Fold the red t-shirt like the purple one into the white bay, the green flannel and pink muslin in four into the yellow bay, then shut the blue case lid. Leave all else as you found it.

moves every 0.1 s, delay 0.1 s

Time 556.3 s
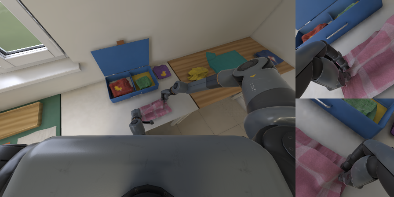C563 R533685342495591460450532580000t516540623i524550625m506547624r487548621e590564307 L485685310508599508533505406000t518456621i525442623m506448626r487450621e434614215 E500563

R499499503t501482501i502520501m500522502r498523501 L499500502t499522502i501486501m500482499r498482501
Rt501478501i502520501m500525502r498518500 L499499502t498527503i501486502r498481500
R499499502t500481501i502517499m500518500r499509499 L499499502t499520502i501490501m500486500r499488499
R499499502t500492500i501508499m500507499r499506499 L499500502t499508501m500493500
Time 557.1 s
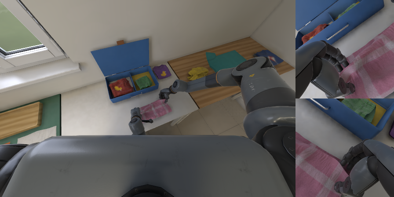C563 R533684344495591460450532580037t517520624i526573624m506573625r485573621e589564308 L484685312508599508533505406037t516480624i526426624m506427625r485427621e434615216 E500563

R499499502 L498500501e496501503
R499499502 L499500502
hold
hold
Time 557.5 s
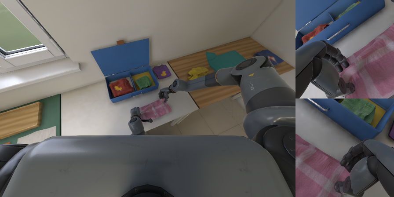C563 R532684345495591460450532580036t517521624i526573624m506573625r485573621e588563308 L484685313508599508533505406036t517479624i526427624m506427625r485427621e433615217 E500563

hold
R499499503 L499498503
R497497507501500500500 L497496507
R495495511503501501500 L496494510
R495493512503501502500 L495492512
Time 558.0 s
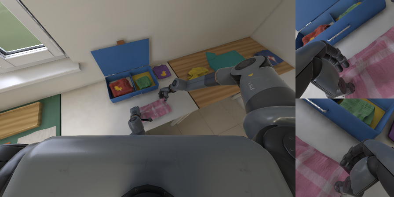C563 R531683347495592460450532580036t517521624i526573624m506573625r485573621e588563309 L483684314508599509533505406035t517479624i526427624m506427625r485427621e433615218 E500563

R497491510503501502500 L495490511
R498490506504501501500 L496490509
R499489502504499502500 L497489508500502500500
R500488499504498502500 L498487507500504500500
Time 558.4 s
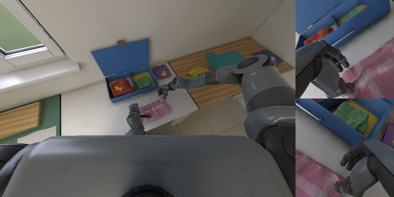C563 R530680351492593465451526583036t517521624i526573624m506573625r485573621e588562309 L481680319508599508533505406035t517479624i526427624m506427625r485427621e432615220 E500563

R501487499504498502500 L498486506500505500500
R500485500504497503500 L498486505500505500500
R501485500504497503500 L499485504500505500500
R501484499504497502500 L500484504500505500500
